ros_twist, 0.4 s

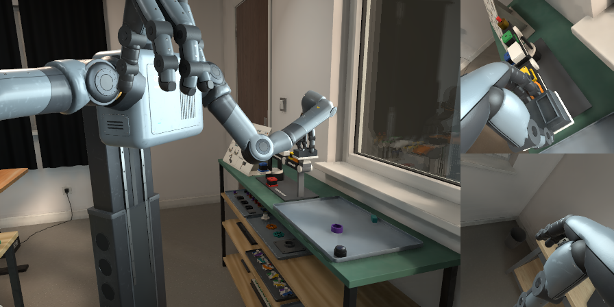R 454 -444 520, 1 1 -100, 98 -18 0, 96, tips 17 -13 122, 29 106 123, 6 107 125, -18 107 121. L 313 626 229, 15 -12 -98, 71 -68 19, 45, tips 16 -14 123, 26 -75 125, 6 -76 124, -14 -42 56. Base. Camera 696 -714 515, -48 85 -21, 87 49 -2

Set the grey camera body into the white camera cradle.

right_twist: {linear: {x: 0.000, y: 0.000, z: 0.000}, angular: {x: 0.00, y: 0.00, z: 0.00}}
right_gripper: {position: 0.096}
right_thumb: {thumb_x: 0.000, thumb_y: 0.000, thumb_z: 0.000}
right_index: {index_x: 0.000, index_y: 0.000, index_z: 0.000}
right_middle: {middle_x: 0.000, middle_y: 0.000, middle_z: 0.000}
right_ring: {ring_x: 0.000, ring_y: 0.000, ring_z: 0.000}
left_twist: {linear: {x: 0.000, y: -0.001, z: 0.044}, angular: {x: 0.00, y: 0.00, z: 0.00}}
left_gripper: {position: 0.030}
left_thumb: {thumb_x: 0.000, thumb_y: 0.000, thumb_z: 0.000}
left_index: {index_x: 0.000, index_y: 0.000, index_z: 0.000}
left_middle: {middle_x: 0.000, middle_y: 0.000, middle_z: 0.000}
left_ring: {ring_x: 0.000, ring_y: 0.000, ring_z: 0.000}
cmd_vel: {linear: {x: 0.000, y: 0.000}, angular: {z: 0.000}}
